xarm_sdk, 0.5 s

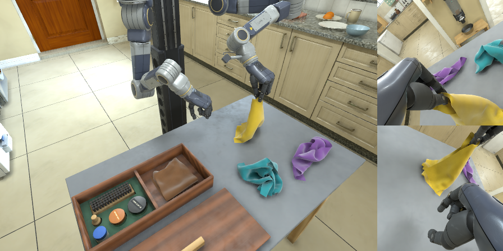R 397 -125 124, 0 0 -100, 53 85 0, 22, tips 15 21 125, 15 73 125, 6 44 74, -10 40 66, -22 39 60. L 515 68 201, 17 3 -99, -97 -15 -17, 0, tips 12 -38 126, 17 -49 125, 7 -45 63, -10 -43 56, -22 -42 51. Base. Camera 954 -519 654, -65 39 -65, 53 85 -3
right.set_servo_cartesian([397.2, -124.6, 123.9, 179.8, -0.1, 148.2])
right.set_gripper_position(194)
right.move_thumb(15.1, 21.1, 124.6)
right.move_index(15.5, 72.6, 125.1)
right.move_middle(6.0, 43.6, 74.2)
right.move_ring(-9.8, 40.3, 66.0)
right.move_little(-21.5, 39.3, 59.5)
left.set_servo_cartesian([515.1, 67.7, 201.4, -170.2, 0.0, -81.2])
left.set_gripper_position(0)
left.move_thumb(12.2, -38.1, 126.2)
left.move_index(17.0, -48.9, 124.9)
left.move_middle(6.6, -44.9, 63.0)
left.move_ring(-10.0, -43.3, 56.1)
left.move_little(-22.0, -42.2, 51.1)
base.move(0.0, 0.0, 0.0)

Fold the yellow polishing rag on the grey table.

right.set_servo_cartesian([396.0, -117.7, 123.7, 179.9, -0.2, 151.6])
right.move_thumb(15.4, 21.4, 123.9)
right.move_index(15.5, 72.5, 125.2)
right.move_middle(5.9, 44.0, 74.0)
right.move_ring(-9.8, 40.4, 65.3)
right.move_little(-21.3, 39.3, 59.5)
left.set_servo_cartesian([549.4, 65.6, 166.5, -170.2, -0.2, -83.5])
left.set_gripper_position(4)
left.move_thumb(16.8, -63.7, 117.3)
left.move_index(20.9, -29.6, 115.7)
left.move_middle(6.6, -45.0, 63.0)
left.move_ring(-10.1, -43.2, 55.8)
left.move_little(-21.7, -42.2, 51.1)
base.move(0.1, 0.2, 0.0)
